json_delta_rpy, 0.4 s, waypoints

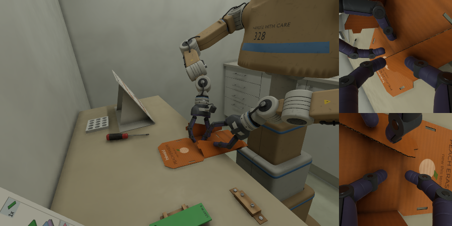R 423 -19 884, 35 39 -85, 93 -3 37, 25, tips 0 -20 145, 0 21 147. L 395 43 911, 42 -64 -64, -36 53 -77, 26, tips 0 21 146, 0 -21 146. Base. Camera 727 529 1287, -30 -87 -40, -93 36 -10

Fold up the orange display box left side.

{"right": {"position": {"x": -5.0, "y": -1.7, "z": -6.2}, "rotation": {"roll": -0.3, "pitch": 0.2, "yaw": 0.4}, "grip": 0.36, "thumb": {"thumb_x": 0.0, "thumb_y": -20.9, "thumb_z": 4.0}, "index": {"index_x": 0.0, "index_y": 0.1, "index_z": 0.4}}, "left": {"position": {"x": -2.0, "y": 22.3, "z": 5.0}, "rotation": {"roll": 0.1, "pitch": 0.1, "yaw": -0.1}, "grip": 0.31, "thumb": {"thumb_x": 0.0, "thumb_y": 13.5, "thumb_z": 3.0}, "index": {"index_x": 0.0, "index_y": 0.8, "index_z": 0.1}}, "base": {"forward": -0.1, "left": 0.6, "turn_left": 0.0}}
